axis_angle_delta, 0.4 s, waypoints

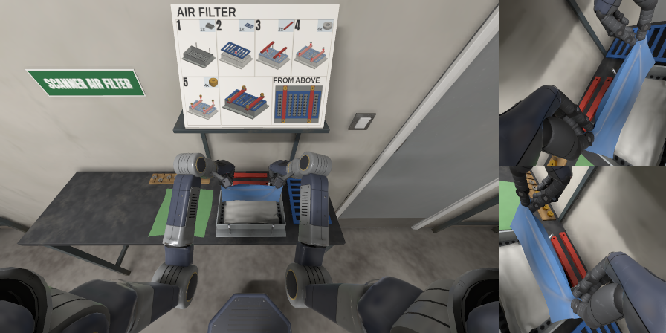R 521 -102 220, 0 0 -100, 83 55 0, 0, tips 16 34 123, 21 48 125, 5 45 124, -13 47 122, -28 49 109. L 520 88 221, 0 0 -100, -84 55 0, 0, tips 16 -34 124, 21 -48 125, 4 -45 124, -13 -47 121, -28 -49 110. Base. Head 0 49. Camera 112 0 789, 66 0 -75, 0 -100 0

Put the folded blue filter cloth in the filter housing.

right position: 2.5 0.0 -2.2; rotation: 0.08 0.24 0.97 0.9; thumb: 0.0 1.1 -0.4; index: -0.1 -0.8 -0.3; middle: 0.0 -0.3 -0.1; ring: 0.0 0.1 0.0; little: 0.0 0.0 0.0
left position: 2.6 0.1 -2.3; rotation: 0.17 0.13 -0.98 1.2; gripper: 0.0; thumb: 0.0 -1.2 -0.5; index: -0.2 0.8 -0.4; middle: 0.0 0.2 -0.1; ring: 0.0 0.0 0.0; little: 0.0 0.0 0.0
base: 0.0 0.0 0.0
